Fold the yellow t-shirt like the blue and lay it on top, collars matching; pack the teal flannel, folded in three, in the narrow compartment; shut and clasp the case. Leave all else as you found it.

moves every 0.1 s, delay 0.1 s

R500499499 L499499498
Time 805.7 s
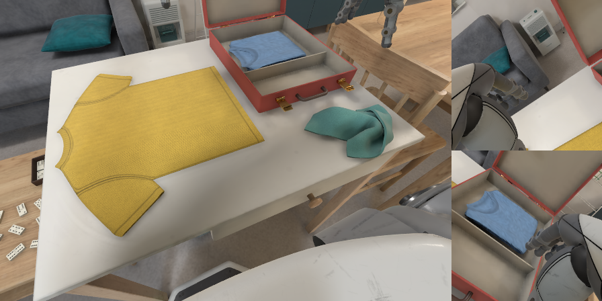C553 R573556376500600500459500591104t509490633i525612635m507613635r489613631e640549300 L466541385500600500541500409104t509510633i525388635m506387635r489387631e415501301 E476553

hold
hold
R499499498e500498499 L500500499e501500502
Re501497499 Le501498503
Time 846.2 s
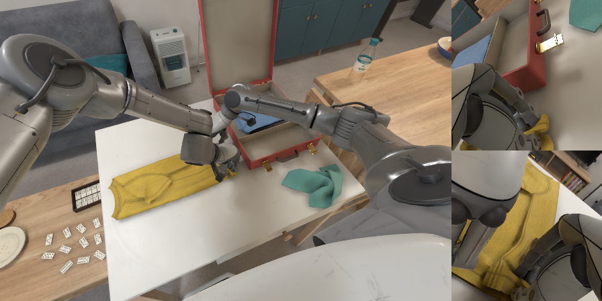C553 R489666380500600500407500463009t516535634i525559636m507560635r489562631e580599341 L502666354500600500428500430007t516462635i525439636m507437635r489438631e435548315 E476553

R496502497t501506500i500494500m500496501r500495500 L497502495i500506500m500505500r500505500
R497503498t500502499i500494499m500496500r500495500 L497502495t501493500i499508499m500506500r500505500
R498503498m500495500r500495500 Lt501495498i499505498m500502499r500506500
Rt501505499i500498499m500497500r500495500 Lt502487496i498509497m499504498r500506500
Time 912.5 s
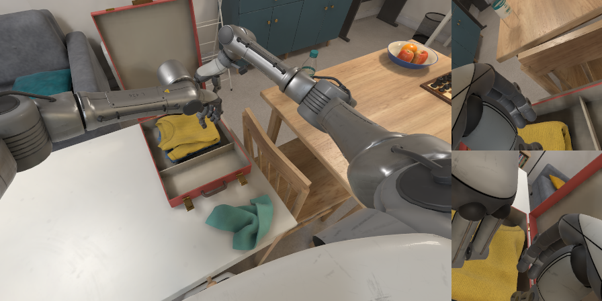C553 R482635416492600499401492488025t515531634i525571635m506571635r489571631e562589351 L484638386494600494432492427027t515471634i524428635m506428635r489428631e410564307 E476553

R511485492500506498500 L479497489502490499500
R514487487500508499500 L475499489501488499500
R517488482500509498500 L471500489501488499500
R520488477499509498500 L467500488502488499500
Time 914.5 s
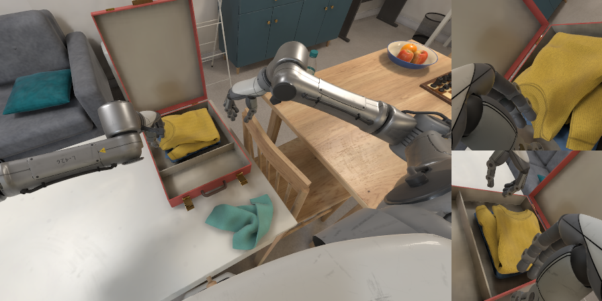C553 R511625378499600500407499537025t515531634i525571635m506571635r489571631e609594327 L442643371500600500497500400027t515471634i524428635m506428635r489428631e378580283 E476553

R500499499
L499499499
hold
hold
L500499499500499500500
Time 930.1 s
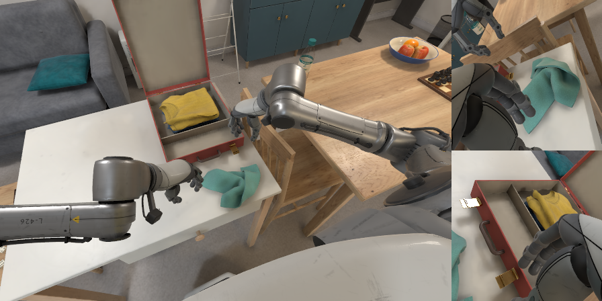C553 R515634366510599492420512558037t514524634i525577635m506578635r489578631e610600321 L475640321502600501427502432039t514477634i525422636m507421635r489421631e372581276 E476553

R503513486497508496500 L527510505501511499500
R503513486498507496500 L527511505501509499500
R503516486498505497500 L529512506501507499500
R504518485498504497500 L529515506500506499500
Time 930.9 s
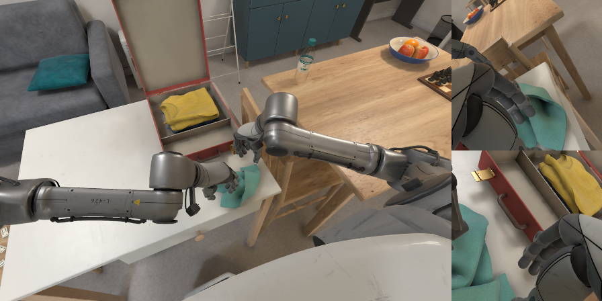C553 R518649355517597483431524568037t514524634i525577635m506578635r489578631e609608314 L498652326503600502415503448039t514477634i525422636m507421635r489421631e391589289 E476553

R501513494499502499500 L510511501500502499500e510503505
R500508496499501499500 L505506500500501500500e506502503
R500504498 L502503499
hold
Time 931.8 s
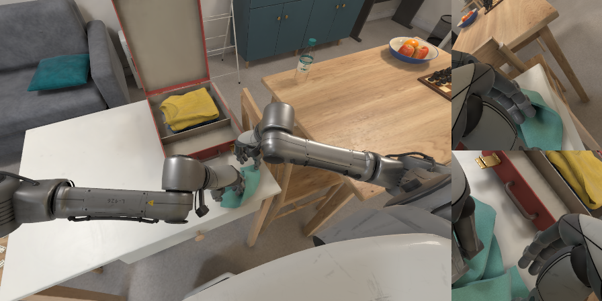C553 R519655354518597482433525570037t514524634i525577635m506578635r489578631e608611311 L501657327503600502414503450039t514477634i525422636m507421635r489421631e394592290 E476553

R499517498500504500500 L500517499501501500500
R500516497500504500500 L501516499
R500514497500503500500 L501514499
R500510498501503500500 L500511499
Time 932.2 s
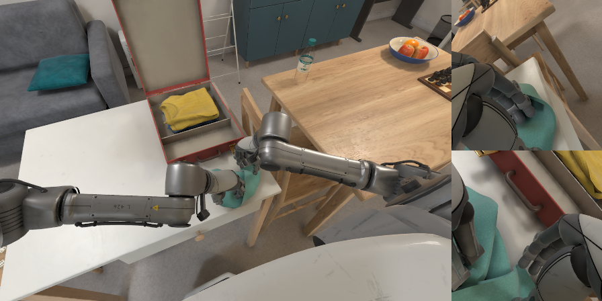C553 R519662353516597480437526574037t514524634i525577635m506578635r489578631e607615308 L502664327503600502413503451039t514477634i525422636m507421635r489421631e396596288 E476553

R499504499501504499500 L499508499
L499505499
L499503499
R500501499500501500500 L499502499
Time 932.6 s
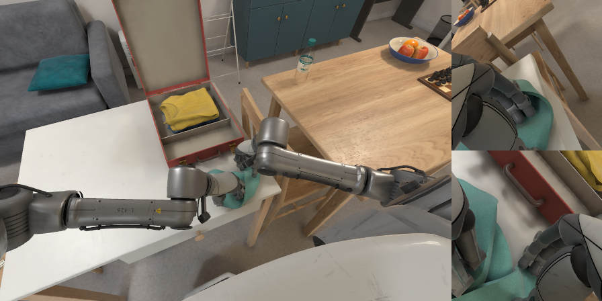C553 R519664353516597480441526576037t514524634i525577635m506578635r489578631e606616307 L502666327503600503413504451039t514477634i525422636m507422634r489421631e396598287 E476553

R500502499 L499501499t500501500m500499502
R500503499
R500503498 Li499499500
R501503498i500501501
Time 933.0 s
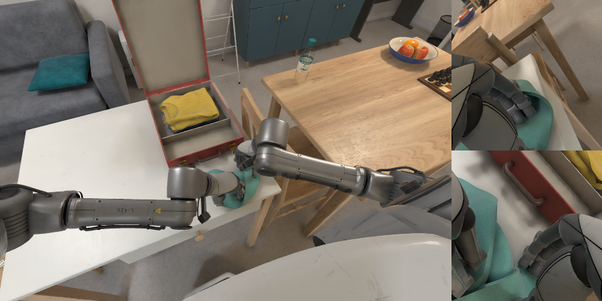C553 R519665353516597480441526577037t514524634i525577635m506577635r489578631e606617307 L502666327503600503413504451039t514477634i525422636m507422635r489421631e396597287 E476553

R501503498
R501503498m500501501 Lm500498502
L499502499499500500500i501500500
Ri500502500
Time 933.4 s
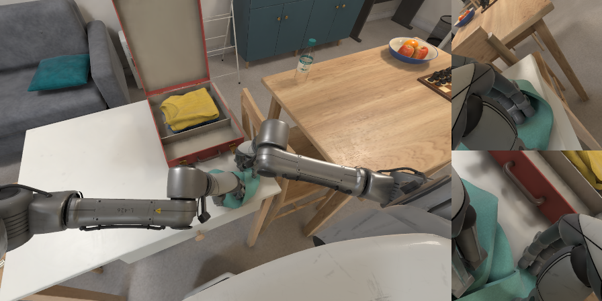C553 R519665353515597480441525577037t514524634i525576635m506577635r489578631e606617306 L502666327503600503413504451040t514477634i524421636m507422635r489421631e396597288 E476553

hold
Ri501503501m500502501
Lm500497501
hold
Ri500504501 L499502498500500499500
Ri500504500 L498503498502499496500
Rm500502501 L498503498503499494500
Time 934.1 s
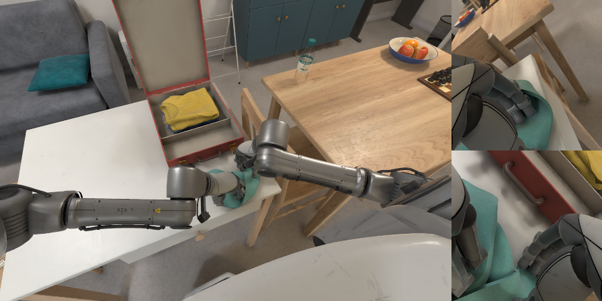C553 R519665353515597481441525577037t514524634i525576636m506577635r489578631e606617306 L502666327504600503413505451040t514477634i525421636m506422635r489421631e396598287 E476553

L498503498503499494500m500497501
Ri501504501 L499504498502500495500m500497501
hold
Ri501504501
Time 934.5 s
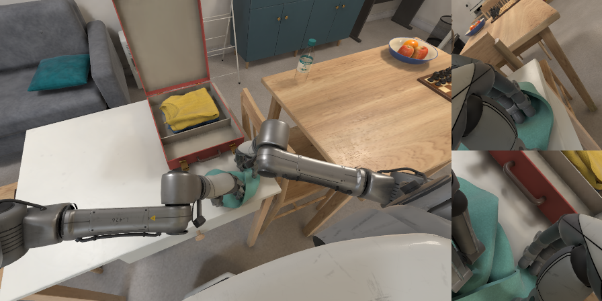C553 R519665353516597481441525577037t514524634i525577635m506577635r489578631e606617307 L502666327512599507414514451041t514477634i525421636m506420636r489421631e393602282 E476553

Ri501505501m500502501 Lm500499500
Lt500499500
Lm499500500
Lm500501500
Rt501504500i500498500m500497500r500496500 L501504499t500497501i500504500m500504500r500503500
Rt501505500i500496500m500495500r500495500 L502504500t501496501i500506500m500506500r500505500
R501502498t501505500i500496500m500495500r500495500 L503504500i500506500m500506500
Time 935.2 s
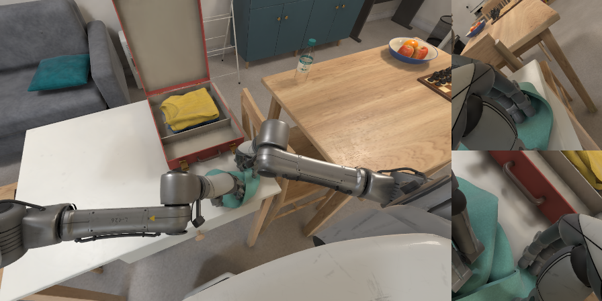C553 R519665353516597481441525577034t514526634i525576635m506576635r489576631e606617307 L502666327512599507414514451039t514477634i525423636m506422636r489422631e393602282 E476553

Rt501505500i500496500m500495500r500495500 L503504501t501494500i500506500m500506500r500505500
R501500499t501505500i500496500m500495500r500495500 L503504501t501493500i500506500m500506500r500505500
R500500499m500495500r500495500 L503504501t501493500i500506500m500506500
Rt501505500i500496500m500495500r500495500 L503503501t501494500i500506500m500506500r500505500
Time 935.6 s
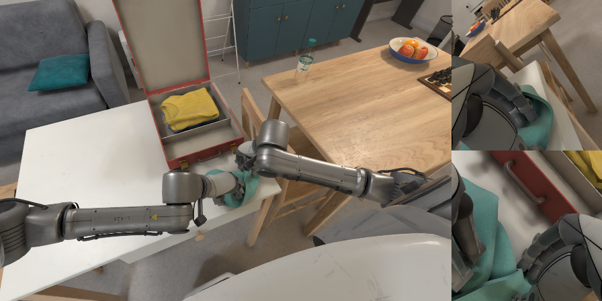C553 R519665353516597480441526577023t515531634i525570635m506569635r489569631e606617306 L503666328512599507414514451026t515472635i525431636m506429636r489429631e394602282 E476553

R500499499t501505500i500496500m500495500r500495500 L503503501t501494500i500506500m500506500r500505500
Rt501506500i500496500m500495500r500495500 L502503500t501494500i500506500m500506500r500505500
R500498499t501506500i500496500m500495500r500495500 L502502500t501494500i500506500m500506500r500505500
Rt501507500i500495500m500495500r500495500 L502502500t501494500i500507500m500506500r500505500
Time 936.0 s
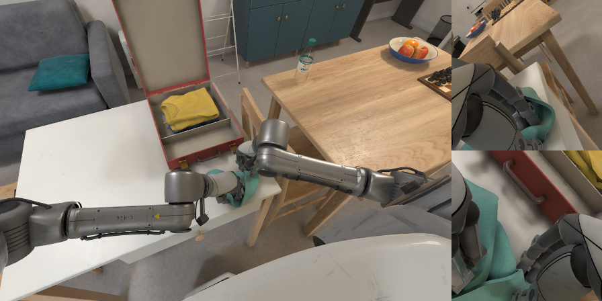C553 R519665353516597480441526577015t516534635i525566635m506564636r489563632e606617306 L504666328513599507414515451012t516465635i525438636m506435636r489435631e395603282 E476553

Rt501507499i500495500m500494500r500494500 L502502500t501494499i499507499m500506499r500505500
R499499499t501508499i500494500m500494499r500494500 L502502500t501493500i499508499m500506500r500505500
Rt501508499i500494499m500493499r500494500 L502502500t501493499m500500499r500505500
Rt501506499i500493499m500493499r500494500 L501502500t501489497i498507498m500502499r500507500
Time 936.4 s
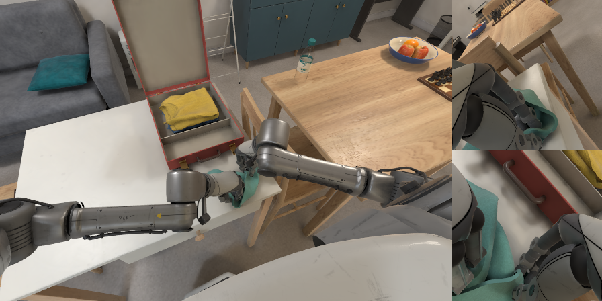C553 R519665353516597480441526577006t516538635i525562636m507559636r489556632e606617307 L505666329513599507414515451004t516462636i526443636m506441636r489441631e396603283 E476553

Rt501503499i499492499m500493499 Lt502480493i497512496m500505498r500507500
Lt503474490i496516494m500507498
Ri499492498 Lt503474490
Rt502511497i499495498 Lt503474490
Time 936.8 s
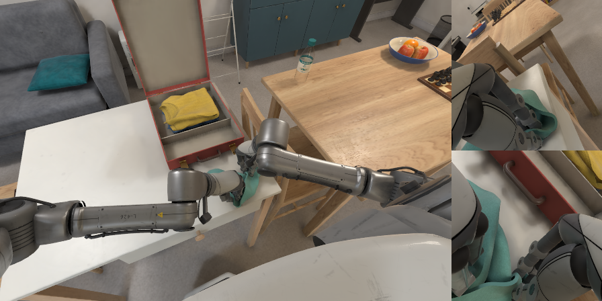C553 R519665353516597480441526577004t516536636i525558636m507555637r489551632e606617307 L506666329513599507414515451001t516461635i526445636m506442635r489447632e397603283 E476553

Rt503520494i498492497m499495497 Lt503474490
Rt503527491i497488495m499492496 Lt503474490m500506498
Rt503528490i497486494 Lt503474490i496515494
Rt503526490m500493496 Lt503474490
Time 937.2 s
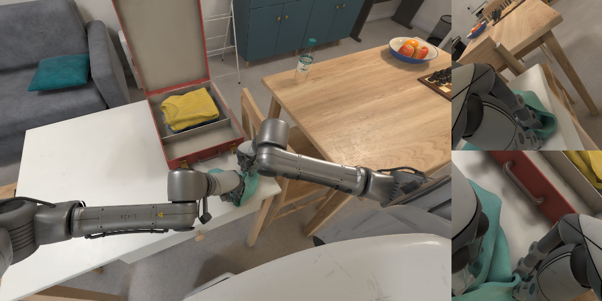C553 R519665353516597480441526577000t517541635i526557636m506551635r489551632e606617307 L506666329513599507414515451001t516461635i526445636m507443635r489447632e397603283 E476553

Rt503525490i496486494 Lt503474490
Rt503524490 Lt503474490m499506497
Rt503523491 Lt503474490
Rt503523491m499498499 Lt503474490
R500495499501500501500t503523491 L499497498500499500500t503474490
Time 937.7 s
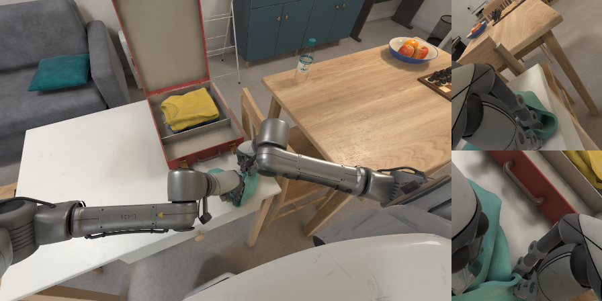C553 R519665353516597480441526577000t517542635i527558636m506548633r489551632e606617307 L506666329513599507414515451001t517461635i526446636m506443635r489448632e397603283 E476553

R500487499t503523491 L498489498500497501500t503474490
R500481499502499501500t502523491 L496482498499495501500t503474490
R499478499502499502500t502523491 L495479498499495501500t503474490
R499478499502499502500t502522491 L495479498499495501500t503474490
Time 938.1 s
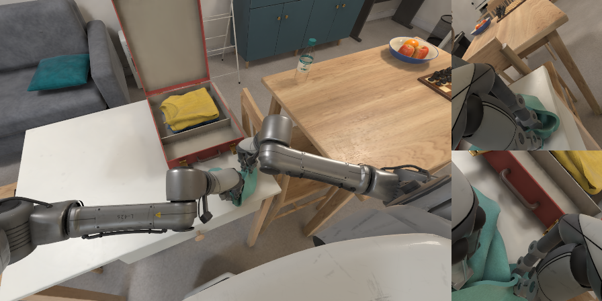C553 R519658353514597482440523577000t517543635i527559636m506548633r489551632e607615307 L504660329512599507417514446001t517461635i526446636m506443635r489448632e395602283 E476553

R500479499502500501500t502522491 L494479498500495501500t503474490
R500480500502500502500t502522491 L493479498499494501500t503474490
R499481499501499503500t502522491 L492480499499492501500t503474490
R498481500501499503500t502522491 L491481499498490500500t503474490e495495500
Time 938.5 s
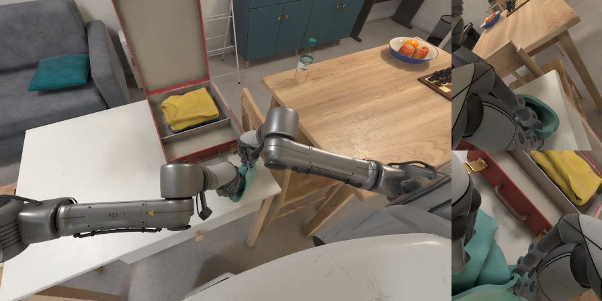C553 R519650353511598484439519577000t517543635i527559636m506548633r489551632e609612308 L502652329510599507422512439001t517461635i526446636m506443635r489448632e393600283 E476553

R498481500501499503500t502522491 L490481499498490499500t503474490
R497482500501498504500t502522491 L489481500498490499500t503474490
R496482499501498504500t502522491 L488482500498490500500t503474490
R495482499501499503500t502522491 L486482501498489500500t503474490
